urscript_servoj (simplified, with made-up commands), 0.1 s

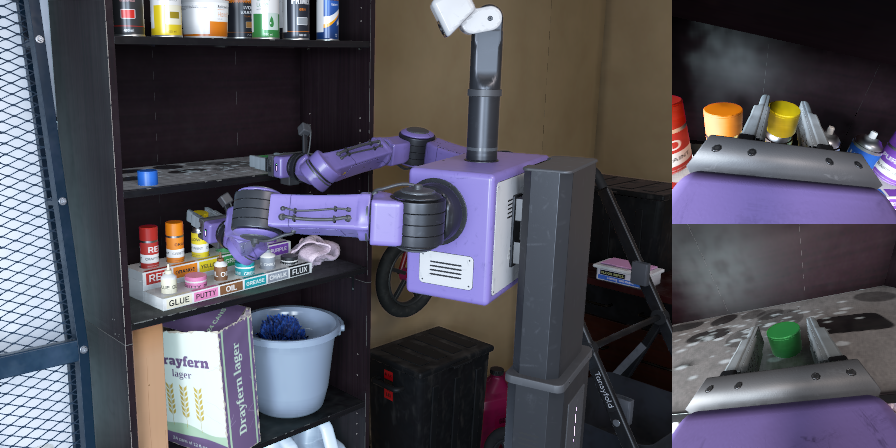R joints 102 19 83 102 -32 123 53, 624 -45 1173, 96 -29 2, -29 -96 0, 62. L joints 92 25 64 79 -49 57 120, 751 61 1039, 94 -29 17, -29 -96 0, 39. Torso joints 728. Base. Camera -499 1412 1422, 52 -83 -22, -85 -53 0
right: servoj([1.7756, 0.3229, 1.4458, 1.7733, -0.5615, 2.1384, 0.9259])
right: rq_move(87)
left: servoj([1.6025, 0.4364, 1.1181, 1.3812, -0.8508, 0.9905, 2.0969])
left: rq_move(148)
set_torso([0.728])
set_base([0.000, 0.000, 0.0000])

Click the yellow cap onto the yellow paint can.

right: servoj([1.7746, 0.3236, 1.4471, 1.7724, -0.5597, 2.1356, 0.9263])
left: servoj([1.6314, 0.4384, 1.1074, 1.3915, -0.7063, 0.9063, 2.0472])
left: rq_move(178)
